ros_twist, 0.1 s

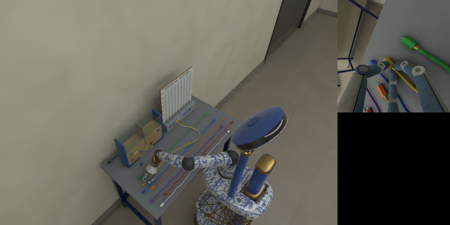R 513 449 14, -1 67 -74, 0 -74 -67, 12, tips 0 -20 147, 11 3 146, -10 3 146. Base. Camera -269 986 1768, 47 -50 -72, -75 -66 -3

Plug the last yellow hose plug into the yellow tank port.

twist: {linear: {x: 0.000, y: 0.000, z: 0.000}, angular: {x: 0.00, y: 0.00, z: 0.00}}
gripper: {position: 0.006}
thumb: {thumb_x: 0.000, thumb_y: 0.010, thumb_z: -0.009}
index: {index_x: 0.023, index_y: 0.024, index_z: 0.014}
middle: {middle_x: -0.020, middle_y: 0.024, middle_z: 0.013}
cmd_vel: {linear: {x: 0.000, y: 0.000}, angular: {z: 0.00}}
